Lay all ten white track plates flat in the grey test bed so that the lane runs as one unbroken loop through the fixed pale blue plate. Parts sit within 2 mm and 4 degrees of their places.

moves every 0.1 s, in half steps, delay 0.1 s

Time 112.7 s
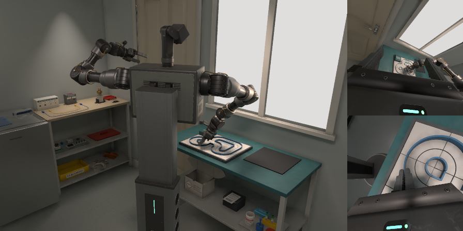C519 R548710707444582508515501599004e618608668 L451565748584536540553459425110e358583692

R500502500
hold
R500490500
R500472500
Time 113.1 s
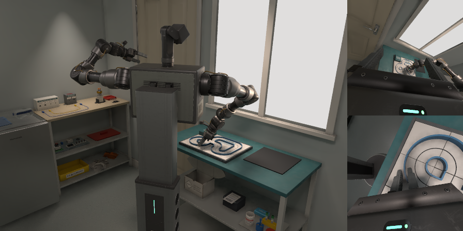C519 R548710707444582508516501599015e618608668 L451565748584536540553459425110e358583692

R510450498501502498500
R527434489500508500500
R551428479500514500540
R571428470500520500540
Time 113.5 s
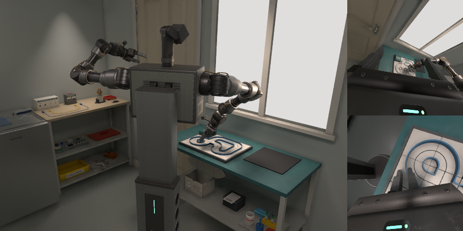C519 R552699706445583511520501598015e623602666 L451565748585536540552459425110e358583692

R583432465500524500540
R587436463499526502540
R590440463499528502531
R593446462500528500500e559454403
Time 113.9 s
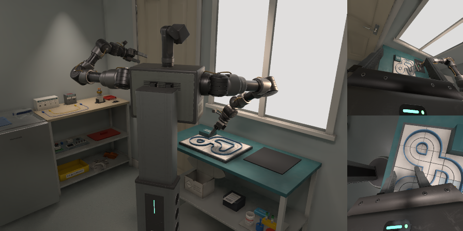C519 R570684699448583521537501593056e639591650 L451565748584536540552459425110e358583692

R594452461500528500500
R597456461500530500500
R595464459497528500500
R591472461497526500500
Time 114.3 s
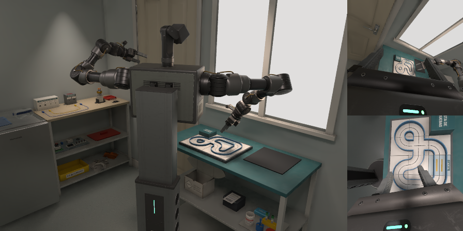C519 R590674691453583531556500583066e650583628 L451565748585536540552459425110e358583691

R577480470500522500500
R560488477500518500500
R542492483500514500500
R527496489500510500500
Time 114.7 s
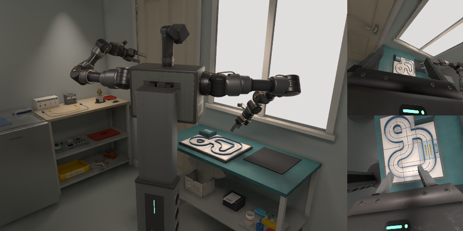C519 R605670684458583538568501573066e654580609 L451565748584536540553459425110e358583691

R514498496
R506500499
hold
hold
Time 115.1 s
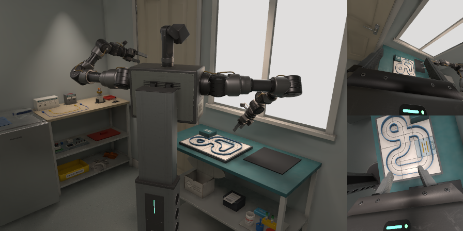C519 R608670683459583539571501571066e655580605 L451565748584536540553459425110e358583691

hold
hold
hold
hold
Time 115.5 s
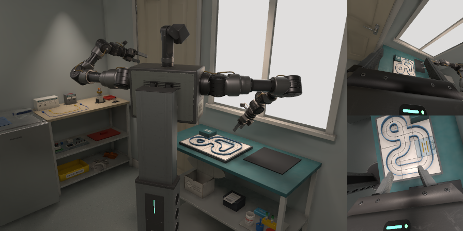C519 R608670683459583539571501571066e655580605 L451565748584536540553459425110e358583691

hold
hold
hold
hold
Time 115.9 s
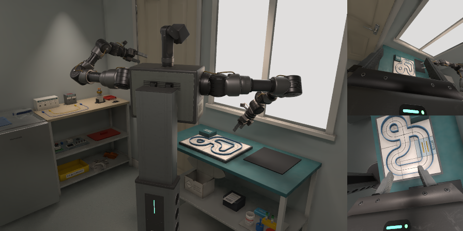C519 R608670683459583539570501571066e655580605 L451565748584536540553459425110e358583691

done
